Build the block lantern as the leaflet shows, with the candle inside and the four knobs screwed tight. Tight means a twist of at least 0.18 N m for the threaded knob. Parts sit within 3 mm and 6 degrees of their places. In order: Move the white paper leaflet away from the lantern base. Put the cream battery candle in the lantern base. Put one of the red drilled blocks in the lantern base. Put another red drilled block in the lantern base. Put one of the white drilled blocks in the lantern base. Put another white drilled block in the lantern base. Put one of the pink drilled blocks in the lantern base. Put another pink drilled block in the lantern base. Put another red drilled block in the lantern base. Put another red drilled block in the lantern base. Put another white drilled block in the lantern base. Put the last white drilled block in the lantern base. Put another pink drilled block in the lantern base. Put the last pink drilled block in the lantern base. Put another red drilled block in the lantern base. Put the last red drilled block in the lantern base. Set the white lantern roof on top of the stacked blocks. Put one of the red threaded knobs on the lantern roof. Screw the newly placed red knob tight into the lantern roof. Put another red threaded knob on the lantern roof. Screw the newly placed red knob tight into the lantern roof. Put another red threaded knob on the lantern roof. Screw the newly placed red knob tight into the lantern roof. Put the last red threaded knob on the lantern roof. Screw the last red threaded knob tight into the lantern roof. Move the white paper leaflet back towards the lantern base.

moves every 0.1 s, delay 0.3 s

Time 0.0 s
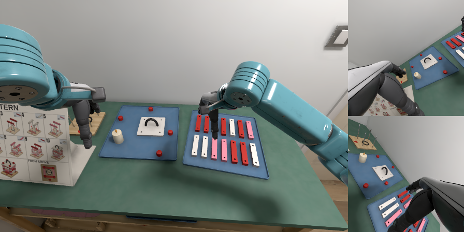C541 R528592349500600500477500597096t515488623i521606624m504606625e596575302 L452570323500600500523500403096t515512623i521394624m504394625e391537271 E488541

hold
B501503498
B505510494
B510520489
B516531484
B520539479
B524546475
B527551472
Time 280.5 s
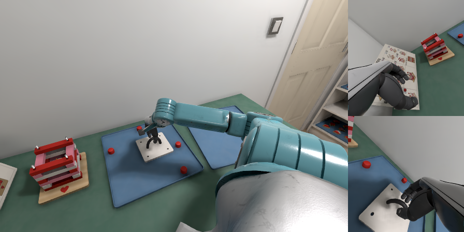C537 R479624378500600500453500589024t515527625i523566626m506566625e562579341 L406583266500600500577500437050t515486624i521421625m504421625e403568189 E441537

Rt500505500i500494500m500494500
Rt500505500i500493500m500494500
Rt500502499i500497499m500499499
Rt500506498i500497498m500498498
Rt500509497i499497498m500498498
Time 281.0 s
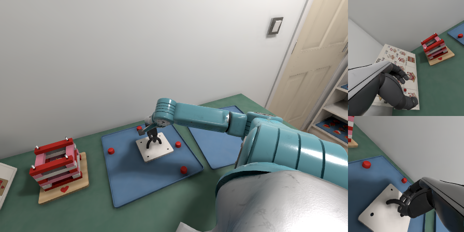C537 R479624378500600500453500589009t516534625i524558626m507558626e562579341 L405583266500600500577500437050t515486624i521421625m504421625e403568189 E441537

Ri499496498m500496498
R500500500i499495499
Rt501508498m499496499
hold
hold
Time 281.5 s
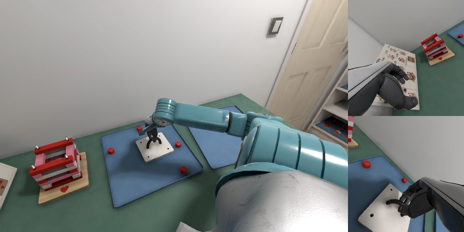C537 R479624377500600500453500589008t515534625i524557626m507558625e562579341 L405583266500600500577500437050t515486624i521421625m504421625e403568189 E441537

hold
R500488500
R500475500
R499467500
R495466499
R483468498
R470474494
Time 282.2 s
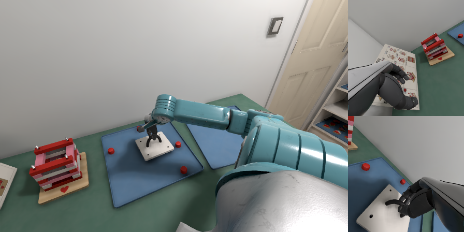C537 R479619378500600500453500589008t515534625i524557626m506557626e562577342 L406583266500600500577500437050t515486624i521421625m504421625e403568189 E441537

R459482492
R453487491
R451488488
R452486485
R454483482
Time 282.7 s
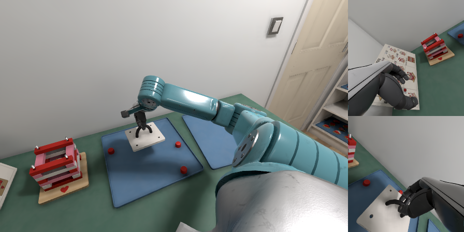C537 R467605375500600500454500589008t515534625i524557626m506557626e549577346 L406583266500600499577500437050t515486624i521421625m504421625e403568189 E441537

R457480479
R460478477
R462477476
R462479476
R463483476
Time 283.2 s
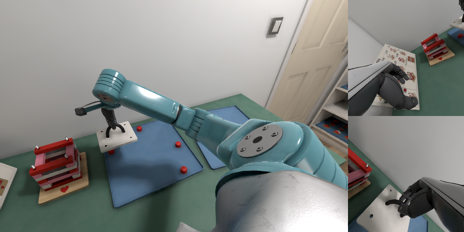C537 R443597366500600500454500589008t515534625i524557626m506557626e520580345 L406583266500600499577500437050t515486624i521421625m504421625e403568189 E441537

R464488479
R465493481
R466498483
R467502485
R467504486
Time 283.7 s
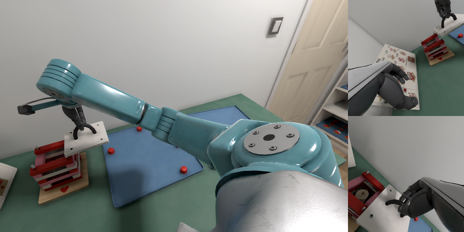C537 R423587354500600500454500589008t515534625i524557626m506557626e497575339 L406583266500600499577500437050t515486624i521421625m504421625e403568189 E441537

R469504487
R472503488
R477503490
R486502494
R495500498t502508498i499495498
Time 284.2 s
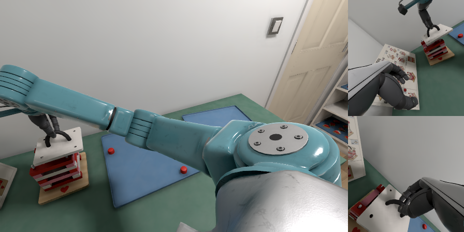C537 R405588346500600500454500589008t515534625i524557626m506557626e483571329 L406583266500600499577500437050t515486624i521421625m504421625e403568189 E441537

hold
hold
hold
hold
hold
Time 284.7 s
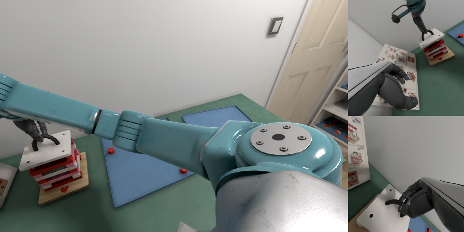C537 R399589343500600500454500589008t516534625i524556626m506557626e478568325 L406583266500600500577500437050t515486624i521421625m504421625e403568189 E441537

R499501503500501500500
R499502505500502500500
R499501503500502500500
hold
hold
R500500500
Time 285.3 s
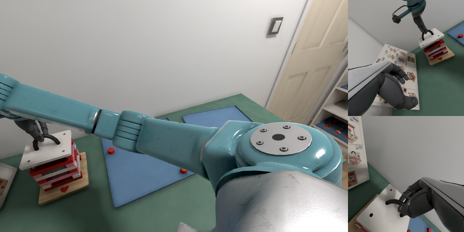C537 R399589344500600500455500589008t516534625i524556626m506557626e478568325 L406583266500600500577500437050t515486624i521421625m504421625e403568189 E441537

hold
hold
hold
R500502499e501498502
R500505499500499500500
R500506500
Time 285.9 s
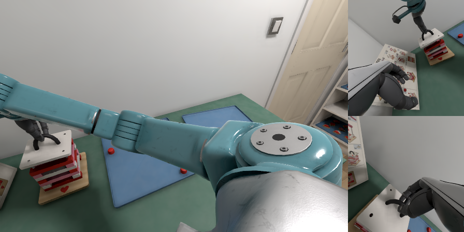C537 R398589344500600500456500590008t516534625i524556626m506557626e478568325 L405583266500600500577500437050t515486624i521421625m504421625e403568189 E441537

R500506500
R500505500
R500504500
hold
hold
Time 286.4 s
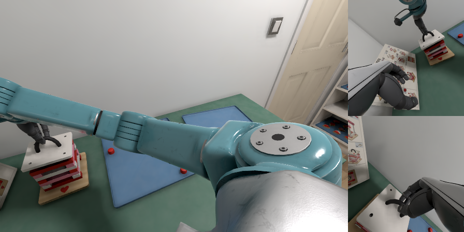C537 R398592344500600500455500589008t516534625i524556626m506557626e479569325 L405583266500600500577500437050t515486624i521421625m504421625e403568189 E441537

R500500500
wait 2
R500503500
R500506500
R500508500
R500508500t501506499i499496499m500498499
Rt500502500i500499500m500499500
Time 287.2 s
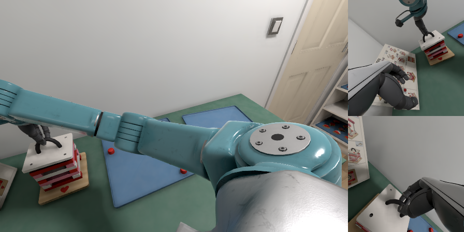C537 R398593344500600500455500589008t516534625i524556626m506557626e479570325 L405583266500600500577500437050t515486624i521421625m504421625e403568189 E441537

Rt500500499i500501500m500501500
R500501501t500499499i500502500m500502500
Rt500499500i500503500m500503500
Rt500498500i500503500m500503500
Rt500495500i500507500m500506500
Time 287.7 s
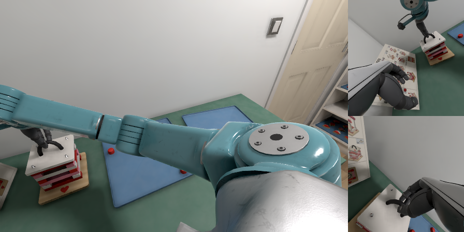C537 R398596344500600500455500589009t516533625i524557626m506557626e479571325 L405583266500600500577500437050t515486624i521421625m504421625e403568189 E441537

Rt500491500i500511500m500510500
Rt500493500
Rt500497500
Ri500501500
hold
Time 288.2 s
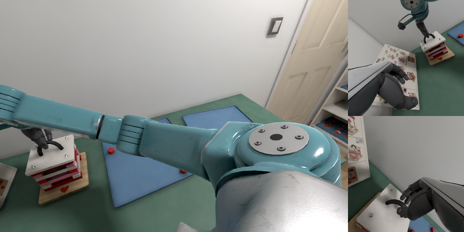C537 R398596344500600500455500589022t515527625i524564626m506564626e479571325 L405583266500600500577500437050t515486624i521421625m504421625e403568189 E441537

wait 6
Li500499501m500501500
Lt500506501i499492501m500511495
Lt500516501i497484501m501526480
Lt500521500i495478498m502532462
Lt500519498i495485498m502524458
Lt500513498i497489498m502511469
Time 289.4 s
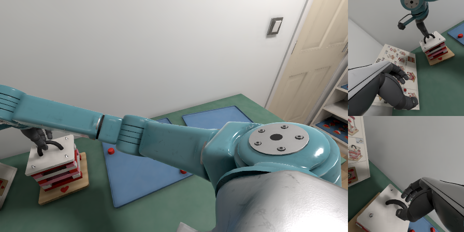C537 R398596344500600500455500589030t515524625i524569626m506569626e479571325 L405583266500600500577500437051t515487624i521418626m504423625e403568189 E441537

Lm501503485
hold
Lm500500498
hold
hold
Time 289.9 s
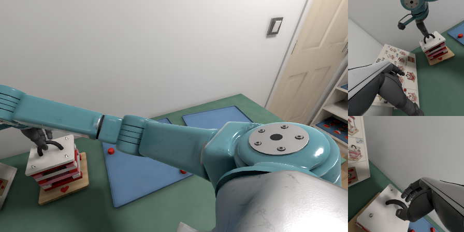C537 R398596344500600500455500589030t515524625i524569626m506569626e479571325 L405583266500600500577500437071t515512623i515394624m506457576e403568189 E441537

R500493500
R501481500
R509477503500498500500t500497500i500503500m500503500
R525484510500494499500
R538495516500491499500
R546505519500489500500
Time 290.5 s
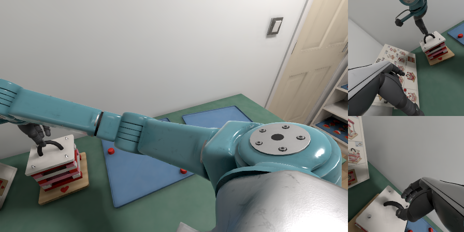C537 R398593344499600500455500589030t515524625i524569626m506569626e479569325 L405583266500600500577500437071t515512623i515396624m506457574e403568189 E441537

R549510520499488500500 L503503505499505502500t500490501i500506501
R550511520499488499500e556514526 L508508514498515504500t500484501i500512501
R551512520500488499500 L513513522497524506500t500485501i500513501
R551512521500487499500 L517517527497530508500t500494500
R550512521499487500500 L518519529498533509500t500497500i500501499
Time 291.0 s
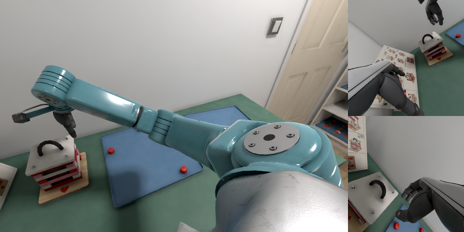C537 R420591353499600500439500579036t515521625i524572626m506572626e497576338 L406584268498600499574501432064t515507624i515400626m506457574e403568189 E441537

R550512520499488500500 L518519529498533509500t500497500
R549512520499488499500 L518520529499533510500t500499500i500501500
R549512520500488499500 L518520529500534510500
R550513520500488500500 L518520528501534509500
R550513520499488500500e562465499 L518520528501533509500
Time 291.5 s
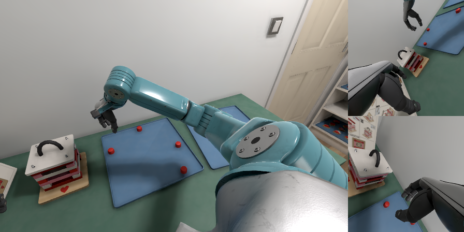C537 R444597363500600500424500565036t515521625i524572626m506572626e529579347 L413592281484599498532503405048t515496624i515409625m506457574e404570194 E441537

R546511518499489500500e553456498 L516520526502531509500
R539510516500491500500e539471493 L513517523503527507500
R534510513500492500500e526499487 L511516520503524506500
R538511515500491499500e521519482 L513517521503526507500
R545513518500489499500 L515520524504529508500
